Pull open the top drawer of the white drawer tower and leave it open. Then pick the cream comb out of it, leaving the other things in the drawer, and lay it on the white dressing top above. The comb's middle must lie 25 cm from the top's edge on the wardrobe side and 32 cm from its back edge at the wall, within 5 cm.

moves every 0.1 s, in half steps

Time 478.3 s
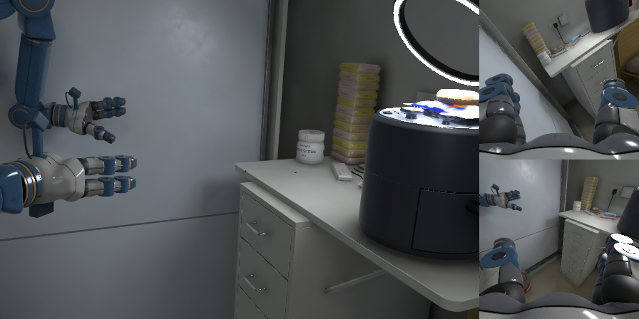C515 R445550421532507594595501468115t500428616i515570617m485570617e410471361 L421557555600507506503542409115t500572616i515429617m485429617e382481529

Li500501500m500501500
L500498500t500495500i500506500m500506500
Lt500488500i500512500m500512500
L500496500t500488500i500511500m500511500
Lt500489499i500511499m500511499
Lt500490499i500511499m500511499
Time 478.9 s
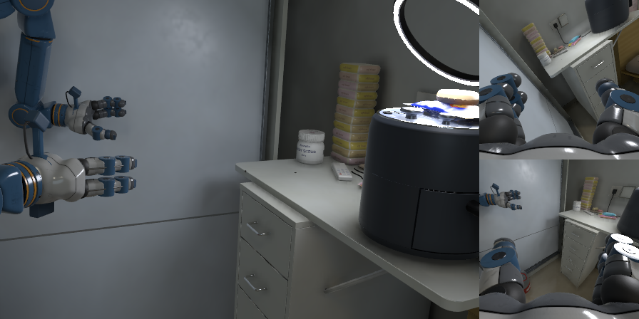C515 R445550421532507594595501468115t500428616i515570617m485570617e411471361 L421557555600507506503542409095t500560616i515442618m485442618e382481529

L498500500t500489500i500511500m500511500
Lt500488500i500512500m500512500
Lt500488500i500512500m500512500
Lt500488500i500512500m500512500
R498502500 L500504500t500488500i500512500m500512500
